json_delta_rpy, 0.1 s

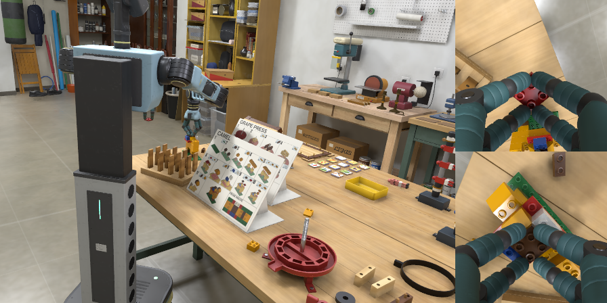R 544 -164 906, 0 0 -100, -14 -99 0, 6, tips 19 -12 130, 19 10 129, -19 10 129, -19 -10 129. L 427 39 1000, 0 0 -100, 92 39 0, 0, tips 19 7 130, 19 -8 130, -19 -8 130, -19 8 130. Base. Camera -1374 -689 1501, 93 15 -33, 19 -98 7

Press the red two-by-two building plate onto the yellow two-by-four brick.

{"right": {"position": {"x": -0.2, "y": 0.0, "z": 1.4}, "grip": 0.43, "index": {"index_x": 0.0, "index_y": 3.7, "index_z": -0.3}, "ring": {"ring_x": 0.0, "ring_y": -3.3, "ring_z": -0.2}}}
